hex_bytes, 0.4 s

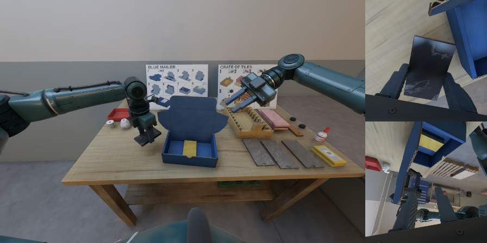R 177 219 383, -79 59 -16, 41 32 -85, 30. L -151 358 372, 0 100 -1, 75 0 -66, 57. Base. Head 6 37. Camera 455, 0 60 80, 100 0 0

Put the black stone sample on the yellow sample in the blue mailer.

7E773780897D7BEB10BA49DBBBE80280080C47B90A800800800800800
